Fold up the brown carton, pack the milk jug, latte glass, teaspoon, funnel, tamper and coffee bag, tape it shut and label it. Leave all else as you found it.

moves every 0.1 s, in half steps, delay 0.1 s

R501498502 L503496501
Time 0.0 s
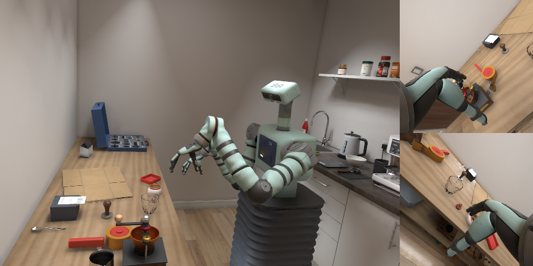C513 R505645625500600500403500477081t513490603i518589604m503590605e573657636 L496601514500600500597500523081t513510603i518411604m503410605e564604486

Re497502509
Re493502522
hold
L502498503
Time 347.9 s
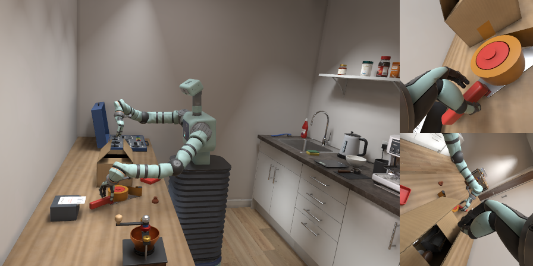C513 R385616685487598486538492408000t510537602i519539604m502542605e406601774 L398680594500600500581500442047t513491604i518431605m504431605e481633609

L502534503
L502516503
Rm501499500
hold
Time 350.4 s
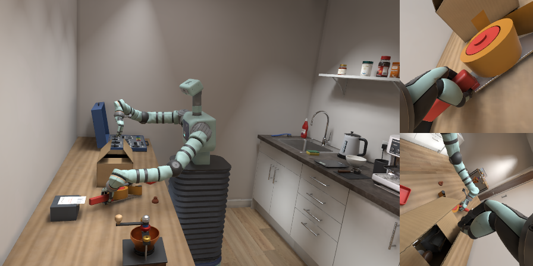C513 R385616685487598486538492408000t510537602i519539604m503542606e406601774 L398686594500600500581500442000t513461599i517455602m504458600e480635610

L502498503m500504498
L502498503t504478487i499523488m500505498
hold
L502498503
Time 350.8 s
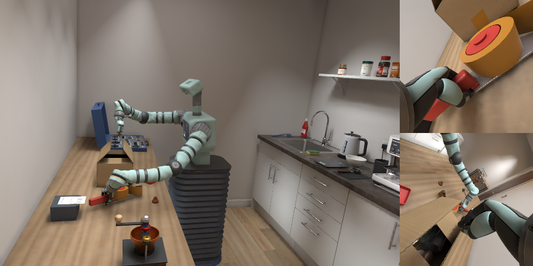C513 R385616685487598486538492408000t510537602i519539604m503542606e406601774 L398686594500600500581500442000t513462600i517455603m504460601e480635611

Lt504477487m500505497
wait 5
Lm501506496
hold
hold
Lt499504500i500512493m501510490
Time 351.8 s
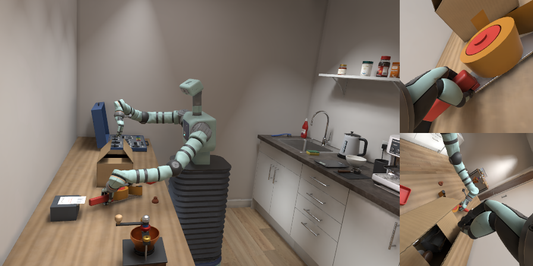C513 R385616685487598486538492408000t510537602i519539604m503542606e406601774 L398686594500600500581500442000t513463600i517455603m504460600e480635611

Rm500499500 Lt498519500m501515486
Li498512493
Lt498511499i496508495
Lt499506500i498504497m500506493
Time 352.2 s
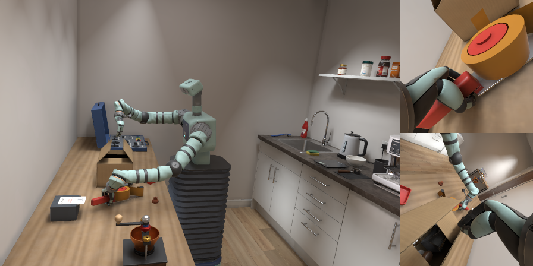C513 R385616685487598486538492408000t510537602i519539604m503542606e406601774 L398687594500600500581500442000t512478600i517467596m504474588e480635611

L503496501t499505502m499506492
Lt500503502m499506491
Lm499505491
Lm499505492
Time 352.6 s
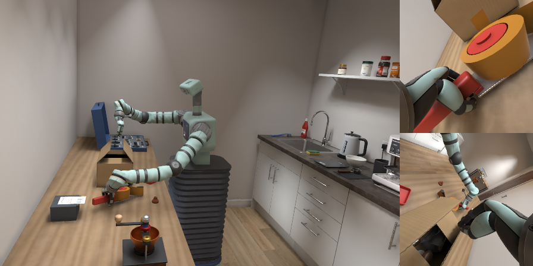C513 R385616685487598486538492408000t510537602i519539604m503542606e406600774 L398686594500600500581500442000t512480601i516469594m504478583e480635611

hold
hold
Rm500499499 L502498503
Lt498513502i500502495m501495498
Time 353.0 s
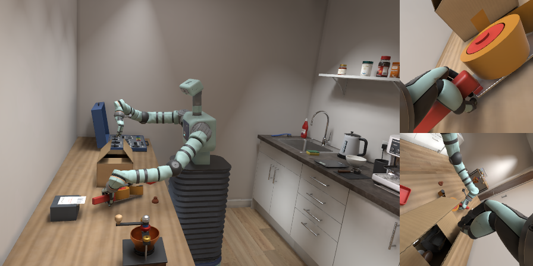C513 R385616685487598486538492408000t510537602i519539604m503542606e406601774 L398686594500600500581500442000t512480601i516469594m503479580e480635611

Lt494515502i500504494m501498495
Lt491512502i500504493
Lt489504501i500504493m501500497
Lt491497501i500503494
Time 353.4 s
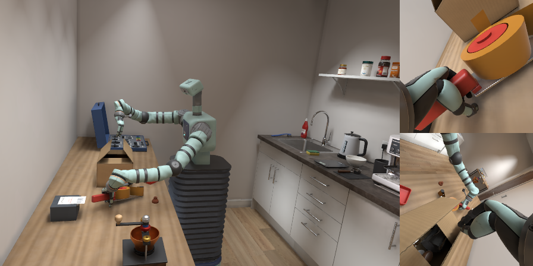C513 R385616685487598486538492408000t510537602i519539604m503542606e406601774 L398686594500600500581500442002t506490603i516473586m504476576e480635611

Lt495494501i500502494m501499498
Lt499495500i500501494m501499497
Lt501496500i500500494m500498497
Lt502498500i500500494
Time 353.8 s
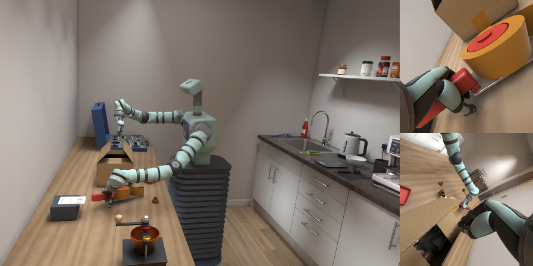C513 R385616685487598486538492408000t510537602i519539604m503542606e406601774 L398686594500600499581499442000t503487604i516475579m505475574e480635611

Lt503499501i499500494m500498498
hold
hold
Lt499497499i501500494m500501491
Lt499496499i501500493m500501490
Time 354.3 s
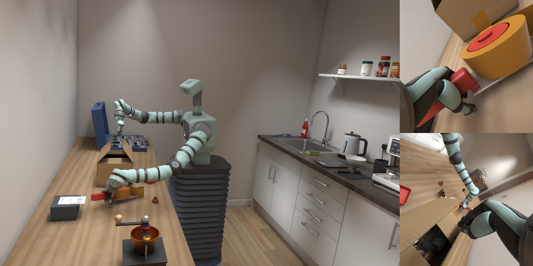C513 R385616685487598486538492408000t510537602i519539604m503542606e406601774 L398686594500600499581499442000t503487604i515474575m505473573e480635611

hold
Li500500496
Lt500497500
Lt500498500m500500495
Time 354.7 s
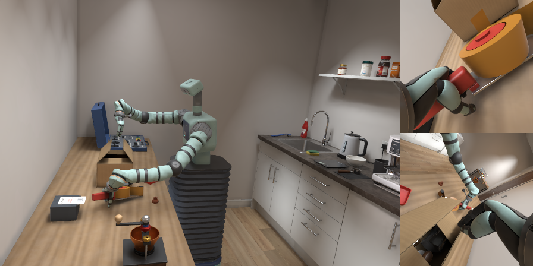C513 R385616685487598486538492408000t510537602i519539604m503542606e406601774 L398686594500600499581499442000t503486604i516474571m505474569e480635611

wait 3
Lt497494499i500499494m500499492
Lt496494499
Li500499494
Lt498496499
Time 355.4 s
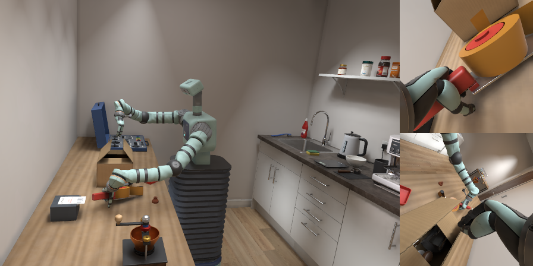C513 R385616685487598486538492408000t510537602i519539604m503542606e406601774 L398686594500600499581499442000t501485603i516473570m505474568e480635611

Lt500497500
Lt501498500
Lt501499500
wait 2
R497498531501514497500 L502476503
R491500562503530493500 L502448503
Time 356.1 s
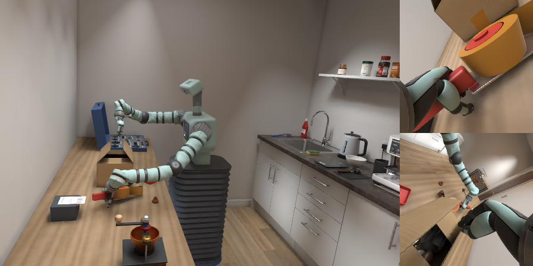C513 R385616686487598486536492407000t510537602i519539604m503542606e406601777 L398686594500600499581499442000t501483603i516473570m505474568e480635610

R490498574502536492500 L501424504t500499500
R490498577502534492500 L503410508t499499500
R492498576502534492500 L502400511499500503500t499498499
R492498573502534492500 L500392514496500505500t498497499
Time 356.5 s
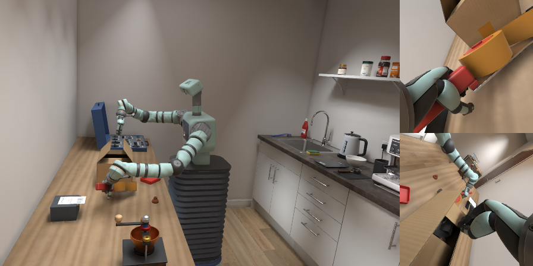C513 R381617702490599491510492401000t510537602i519539604m503542606e407600794 L398670594499600498581499442000t501483603i516473570m505475566e484630605

R489498573502534492500 L500392524490500514500t499497499m500498495
R488500574502534492500m500498499 L499396534481500522500
R489500576503536493500 L498400540479502526500
R488500578503536493500 L498402543480504528500
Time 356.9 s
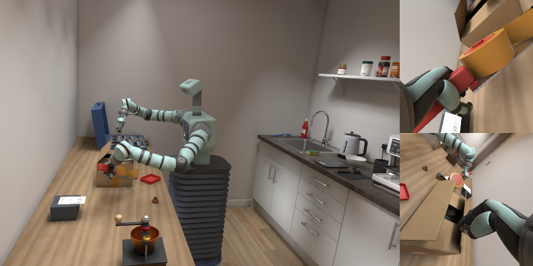C513 R379617716493600494486493401000t510537602i519539604m503542605e410599805 L397650598489599488581502442000t500481602i516473570m505474567e488626601

R488500578501534494500 L498404543480504528500
R488500578501534494500 L497406541482504530500
R489500580501534494500 L496408539483506529500e494494499
R489500580502534496500 L497408541483508529500
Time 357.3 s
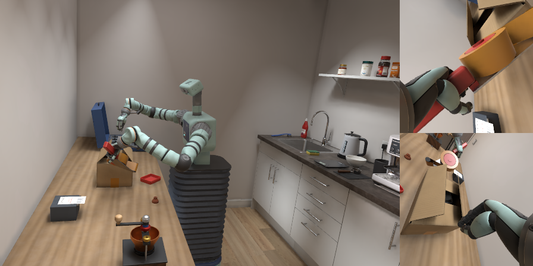C513 R375617735497600496456495410000t510537602i519539604m502542605e419595823 L394627608465589470578510438000t500480602i516473570m505474567e491622599

R488500581502536496500 L498406543484508530500
R488498581502536496500 L498406543486510529500
R489500583502534496500 L497406546486512529500t499498500
R489500583502536496500 L496408547486512529500t499497499e471492510
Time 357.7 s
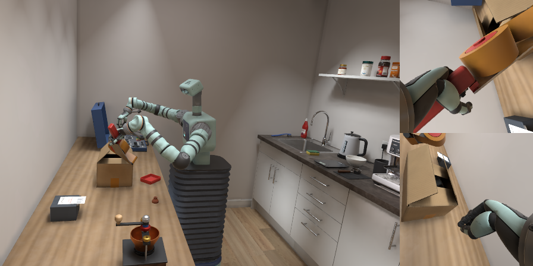C513 R372618751499600498436498423000t510537602i519539604m502542605e425592831 L393609616446575462571516432000t500480602i516473570m505474567e489619598

R488500586502536499500 L496410547486514529500t499497499
R487500587503536501500 L494412548486514529500t499497499
R488500588503536501500 L494418548487516531500
R489500583503532501500 L493424551489518530500
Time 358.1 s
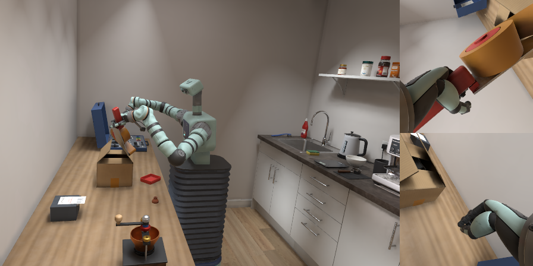C513 R368619772500600499415499447000t510537602i519539604m502542605e438585841 L390586627425553460558522421000t498477601i516473569m505474567e481616601

R495498549502520499500 L493436551488518528500
L493448553488520528500e464512525
L489460558489522527500e463520530
L488470564488522525500e465520531
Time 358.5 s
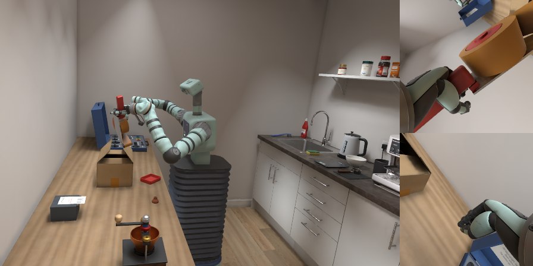C513 R367619781500600500409500458000t510537602i519539604m502542605e441583843 L387573639411531468540524411000t498477600i516473569m505473567e473617606

R503496501 L487472570488524525500t499498499
L488474574490526524500t499497499
L487474577491526523500t499497499
L488476571490524521500t500497499
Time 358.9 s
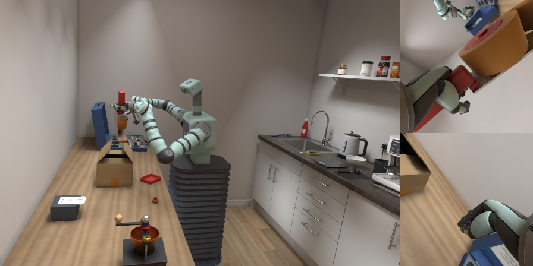C513 R367619781500600500409500458000t510537602i519539604m502542605e441583843 L382567656402511484518520404000t497476600i516473569m505473567e465619612

L493482543493516512500
hold
hold
hold
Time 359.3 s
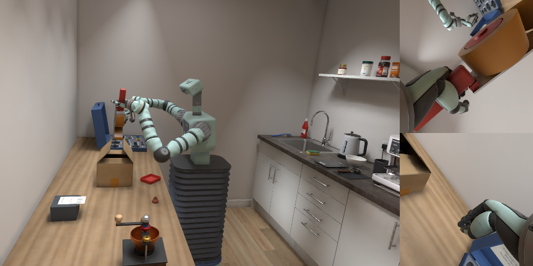C513 R367619782500600500409500458000t510537602i519539604m502542605e441583843 L380564664400503492508517402000t496474599i516473569m505473567e463619615

hold
L504496499
R503498498 L505498497
R503496498
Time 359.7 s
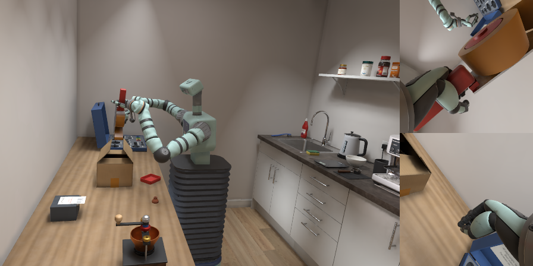C513 R367619781500600500409500458000t510537602i519539604m502542605e441583843 L381564664400503493508517402000t496474599i516473569m505473567e463619614

hold
hold
hold
L504496499t498502501i500500497m500498497
